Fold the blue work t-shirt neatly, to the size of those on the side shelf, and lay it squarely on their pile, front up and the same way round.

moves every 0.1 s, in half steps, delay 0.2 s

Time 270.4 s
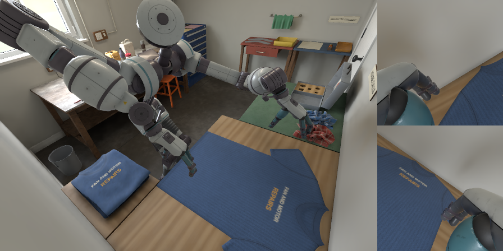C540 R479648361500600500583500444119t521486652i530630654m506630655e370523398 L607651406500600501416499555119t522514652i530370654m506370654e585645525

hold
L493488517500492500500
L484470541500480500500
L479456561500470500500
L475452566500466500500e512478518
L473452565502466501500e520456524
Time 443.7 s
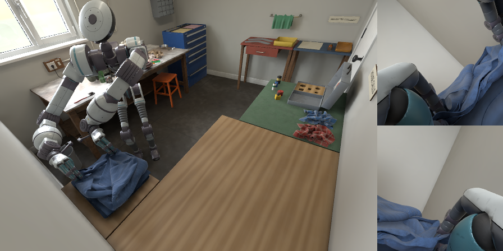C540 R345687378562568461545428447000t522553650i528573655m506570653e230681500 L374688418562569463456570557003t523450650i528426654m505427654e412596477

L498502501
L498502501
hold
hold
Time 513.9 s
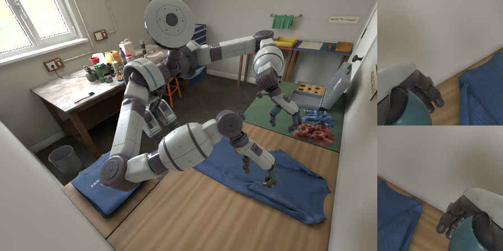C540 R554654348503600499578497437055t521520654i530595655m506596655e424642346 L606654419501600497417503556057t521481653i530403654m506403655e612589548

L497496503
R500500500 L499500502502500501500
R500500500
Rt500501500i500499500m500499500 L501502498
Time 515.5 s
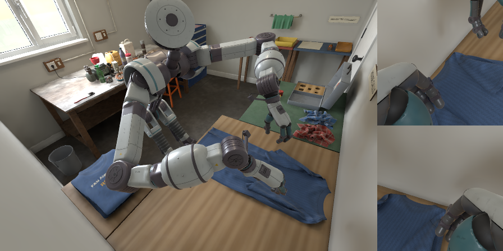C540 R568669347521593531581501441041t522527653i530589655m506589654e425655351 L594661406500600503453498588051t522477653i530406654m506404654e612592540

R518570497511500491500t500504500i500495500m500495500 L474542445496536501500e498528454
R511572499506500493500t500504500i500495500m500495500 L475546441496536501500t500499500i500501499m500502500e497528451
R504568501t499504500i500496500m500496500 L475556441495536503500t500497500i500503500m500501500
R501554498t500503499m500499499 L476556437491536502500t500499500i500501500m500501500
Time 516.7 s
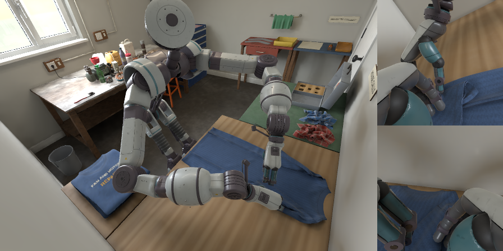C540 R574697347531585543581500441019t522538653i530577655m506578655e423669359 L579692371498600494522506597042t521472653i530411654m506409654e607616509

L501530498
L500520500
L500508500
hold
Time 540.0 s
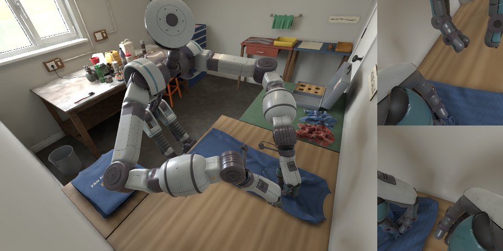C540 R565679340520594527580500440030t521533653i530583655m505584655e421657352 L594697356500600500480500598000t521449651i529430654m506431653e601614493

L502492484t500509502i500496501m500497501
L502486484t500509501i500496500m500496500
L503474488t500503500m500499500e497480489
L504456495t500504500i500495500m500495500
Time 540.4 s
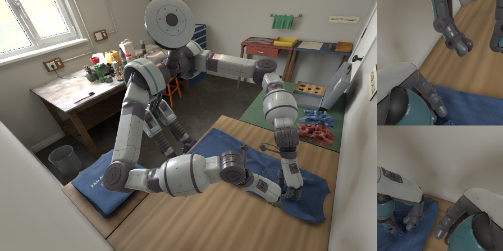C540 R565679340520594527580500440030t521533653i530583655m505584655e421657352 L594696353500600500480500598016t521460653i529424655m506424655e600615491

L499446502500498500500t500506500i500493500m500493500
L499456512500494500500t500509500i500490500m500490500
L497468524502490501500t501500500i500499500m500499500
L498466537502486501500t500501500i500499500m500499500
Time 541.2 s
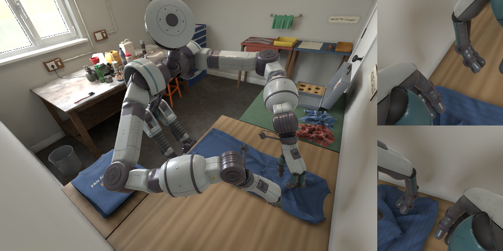C540 R565679340520594528580500440030t521533653i530583655m505584655e421657352 L594679360500600500468500595034t521469653i530414655m506414655e603604497

L497442578502476501500t500503500m500498500
L501446579502478501500t500503500e515460566
L501452584502478501500e512460568
L501458585502480501500e510464569
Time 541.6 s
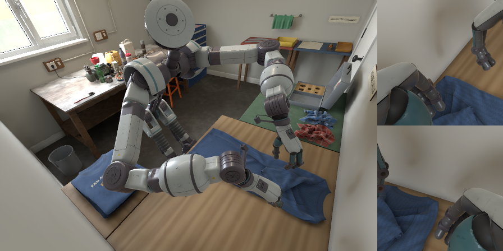C540 R565679340520594527580500440030t521533653i530583655m505584655e421656352 L594666376500600499452501588042t521473653i530411655m506411655e607594510

L502458588504482501500e508466575
L503464592504482501500e506472574
L502470588504482501500e505480572
L504472576502486501500e502484565
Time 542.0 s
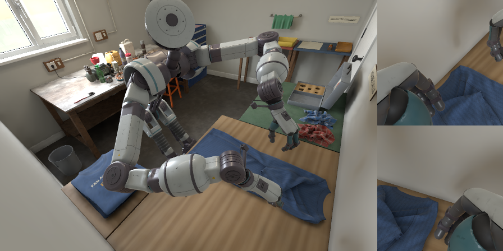C540 R565679340520594527580500440030t521533653i530583655m505584655e421656352 L595657394500600499440501580043t521474653i530410655m506410655e610587525

L503480563502490501500e500488552
L503486547504492501500
L502494532504494501500
hold
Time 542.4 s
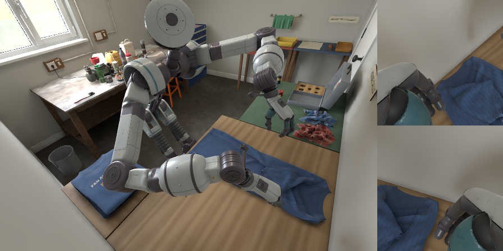C540 R565679341520594527580500440030t521533653i530583655m505584655e421656352 L595652409500600499433501574043t521474653i530410655m506410655e611584539

hold
hold
hold
B497500500
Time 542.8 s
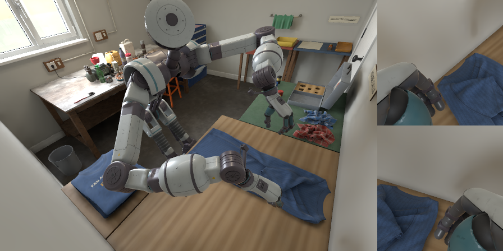C540 R565679340520594527580500440030t521533653i530583655m505584655e421656352 L596651412500600500431500573043t521474653i530410655m506410655e611583542

B490500500
L498498501 B478499500
B465499501
B453498501
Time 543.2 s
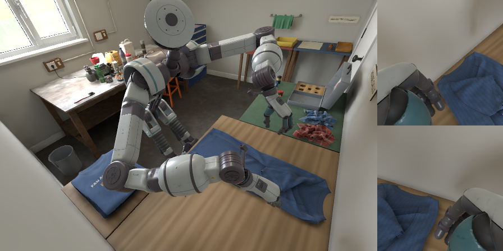C540 R563680342520594528580501440030t521533653i530583655m505584655e419656353 L594652413500600501431499573043t521474653i530410655m506410655e609583543

B444498501
B438497501
B434497501
B433497501
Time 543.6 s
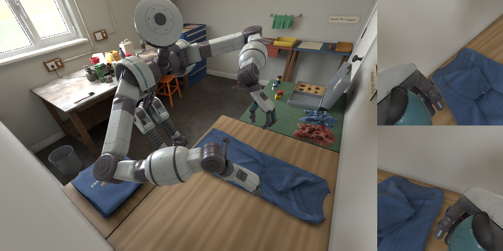C540 R547679354520594528580500441030t521533653i530583655m505584655e406656363 L578651425500600501431500572043t521474653i530410655m506410655e595583553

B434498501
B439498502
B446498501
B455498501
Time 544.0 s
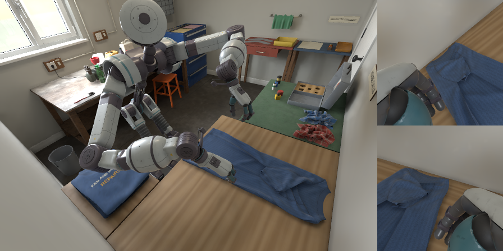C540 R525679370520594528581500441030t521533653i530583655m505584655e383656379 L555651441500600500431500572043t521474653i530410655m506410655e572583570

B466499500
B479499501
hold
hold
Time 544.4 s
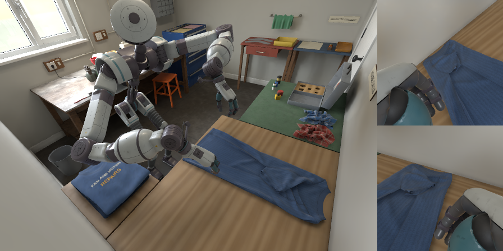C540 R511679381520594527581500441030t521533653i530583655m505584655e368656390 L541651452500600500431500572043t521474653i530410655m506410655e556583581

hold
hold
hold
hold
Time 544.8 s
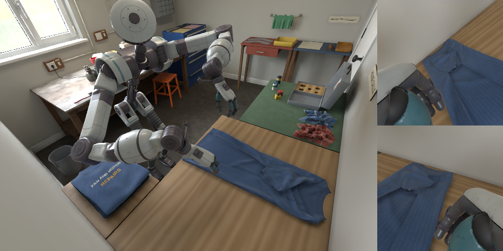C540 R511680381520594528581500441030t521533653i530583655m505584655e367656391 L541652452500600501431500572043t521474653i530410655m506410655e555583583

hold
hold
hold
hold
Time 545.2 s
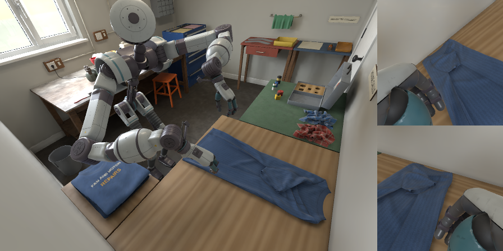C540 R511679381520594528581500441030t521533653i530583655m505584655e366656391 L541651452500600500431500572043t521474653i530410655m506410655e555583583

hold
R496500505498496499500 L498504501500504500500
R493500510496490499500i500501500 L495510503500510500500
R489502518494484498500 L493516504500516500500
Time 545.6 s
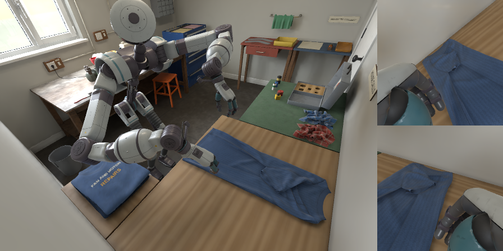C540 R511679381520594528581500441030t521533653i530583655m505584655e366656391 L541651452500600500431500572043t521474653i530410655m506410655e555583583

R487502525492478500500t501499500 L490518506500520500500
R481502532490472499500 L488524507500524500500
R478502535488468499500 L485530508500530500500t500499500i500501500m500501500
R477504537488466499500 L485532508499532502500e502518523
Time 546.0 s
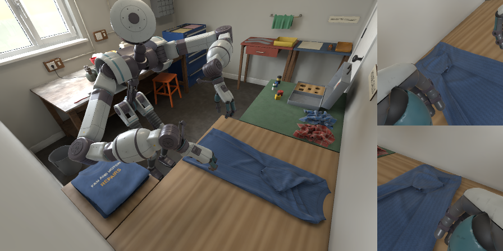C540 R508679385517595525588497452031t521532653i530584655m505584655e364656391 L539655453501600501440500580043t521474653i530410655m506410655e555585585

R479506538488466499500i500501500m500501500 L485530508499532502500e500512521
R479504538488466499500 L486530506498532501500m500501500
R479506538488466499500t500499500 L483532508498532501500t500499500
R480504536488464499500 L485532508500532500500i500501500
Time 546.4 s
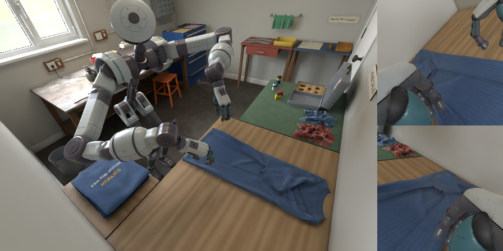C540 R504680393513597519597492475032t522532653i530584655m505584655e360654391 L536661455501600501460499591042t521473653i530411655m506411655e555589589

R481508536490464499500 L487532509500532500500t500499500m500501500
R483508532490466499500 L486532506499532502500
R484510533492466500500 L486532506499532502500t500499500e501514511
R487508532492464500500 L486530506498532501500i500501500e500512506
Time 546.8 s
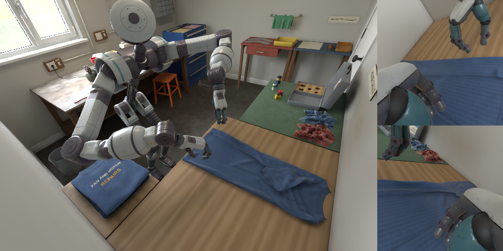C540 R499682400510599513599490501033t521531653i530585655m505585655e357653391 L533668457501600501482500598040t521472653i530412655m506412655e556593592

R487510532494464500500i500501500m500501500 L486530506498532501500e501516504
R489512530494464500500e509502498 L488532507499532502500e501518502
R492512529494464500500 L488532505499532502500t500499500m500501500e502522501
R494512529496464501500t500499500 L488532505498532501500e501522496
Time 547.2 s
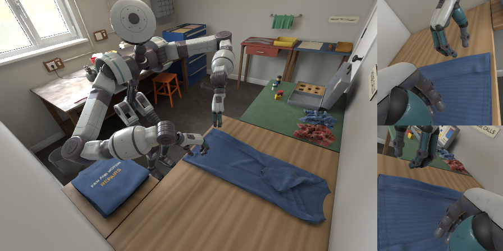C540 R497684407507599509596490526034t521531653i530585655m505585655e357654391 L530674458500600500505500600039t521472654i530413654m506412655e556596593

R494516529496464501500 L486534506498532501500
R494514527496464501500 L488530505498532501500
R495516526496464501500 L488532505498532501500
R497516526498464501500 L488532505498532501500
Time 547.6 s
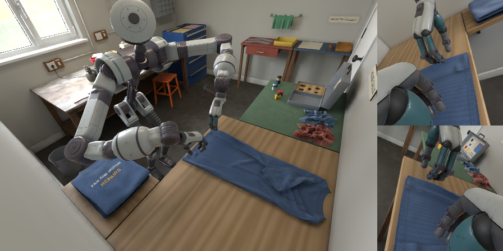C540 R495686413506600506586492551035t521531653i530586655m505586655e360654391 L527681459500600498528502596037t521471654i530413654m506413655e556600593

R497516526497464503500 L490530506498532501500
R498514522495468503500 L490528506498528501500e500530494
R498510520496474501500 L493524504498522501500e499522487
R498508516498480501500 L493516502500518500500
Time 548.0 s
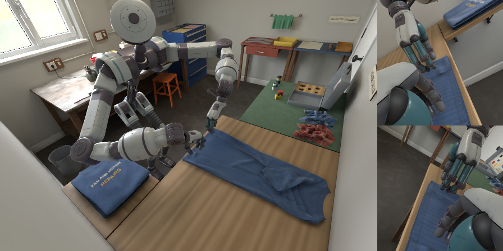C540 R494690418503600505570494571035t521530653i530586655m505586655e366657391 L525687460498600497550503587037t521471654i530413654m506413655e556608592

R497508510499486502500 L495512503500512500500
R499504504500492500500 L498506501500506500500
hold
hold
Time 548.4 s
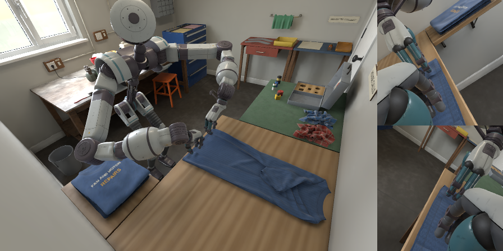C540 R494691421503600503560496580035t521530653i530586655m505586655e370658392 L523691461498600496559504580037t521471654i530413654m506413655e556612590

hold
R500518500 L500518500
R500534500 L500534500
R500540500 L500538500
R502530499 L501526498
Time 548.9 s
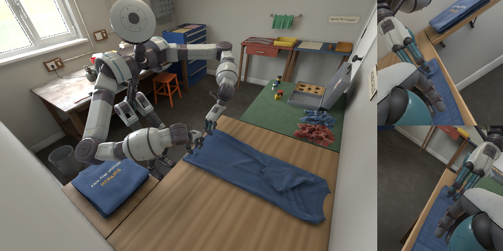C540 R494693421503600504559495580035t521530653i530586655m505586655e370658392 L523693461498600497559504580037t521471654i530413654m506413655e556613590

R500520500 L500518500
R498512501 L500512500
R498506499
Rt500499500
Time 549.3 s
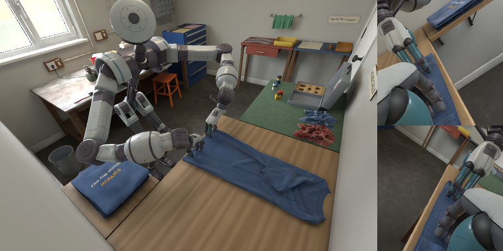C540 R494699421503600504559495580035t521530653i530586655m505586655e370661393 L523698461498600497559504580037t521471654i530413654m506413655e556617590

hold
Rt501499500 Lt500499500
Rt501501500i500498500m501498499 Lt500497500i500501500m500502500
Rt501502500 L501504502t500498500m500501500
R499504496t501506499i500496499m500497499 L503504503t500494499i500503500m500502500
R497504495t500502500i500497500m500497500 L503504503t500496500m500503500e500496500
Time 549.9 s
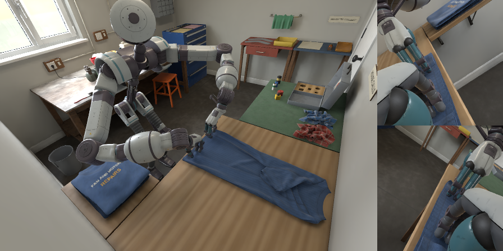C540 R494699421503600503559496580034t521531653i530585655m506585654e369661393 L523698461498600497559504580036t521470654i529414654m506414655e556617589

R495504495t500503500i500496500m500496500 L503504505t500495500i500505500m500505500
R495502495t500502501m500496501 L503504505t500496500i500505500m500505500
R495502495t500503500i500496500m500496500 L505504505t500495500i500505500m500505500
R497502495502500499500t501503500i500496500m500496500 L505504505499500502500t500495500i500505500m500505500
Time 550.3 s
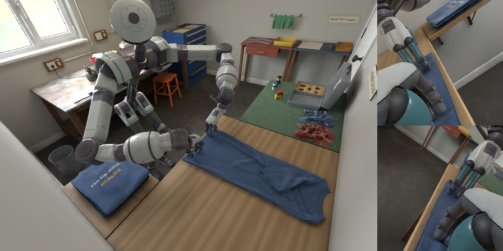C540 R493699420503600503559496580025t521535653i530580655m506581654e369661393 L524698462498600497559504580027t521466653i529418655m506418655e556616590

R498502493t501503500i500495500m500496500 L505504505498500501500t500497499i500502499m500501499
R498502493502500499500i500496500m500496500 L505504505498500501500t501492498i500505499m500503499
R497502495t501502501 L505504505t501487497i500508498m500504499
Rt500502501 L503504503499500502500t501487497i500508498m500505499
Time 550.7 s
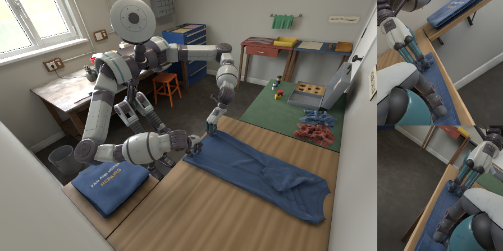C540 R492699419503600504559495580016t521539653i530575655m506576655e368661393 L525698463498600496559505580018t521461653i529423654m506423654e556616592

R499502498t501501500i500497500m500499500 L500502500
Rt501507498i500493498m500496499 Lt501495498i500504499m500503499
Rt501510497i500491497m500495498
Rt501506498i500494498m500496499 Lt501496499m500502500
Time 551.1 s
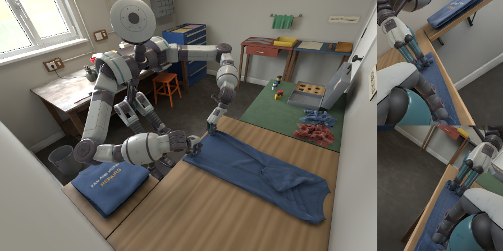C540 R492699418504600505559494580010t521542653i530573655m506573654e367661393 L525699463497600496559506580001t522450650i529430652m506427653e556617593

Rt500502500i500498500
Rt500498501i500500501m500500501 Lm500501500
Rt500498501i500501501 Lt500498500
Lt500499500i500502500
Rt500498501 Lt500501500i500501500
Rt500499500i500499500m500499500 Lt500499500i500502500m500501500
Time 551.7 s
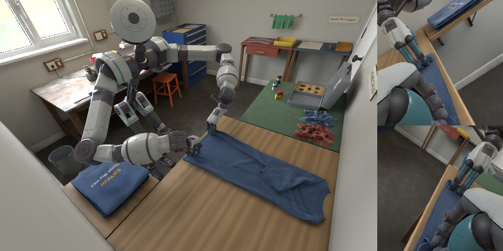C540 R492699418504600505559494580002t522547652i530568654m506569654e367661393 L525699463497600496559506580000t522450651i530430653m506429653e556617593

R499502498502500499500 L501502502498500501500t501495499i500505499m500502500
R497502495t500502500i500498500m500498500 L505502505t501494498
R495502495503500497500t501506498i500495498m500497499 L505504505498500501500t501493498i500506498m500503499
R497504495503500497500t501510497i500493497m500496498 L505502504498500501500t501493498
Rt501510497i500492497m500496498 L503504503
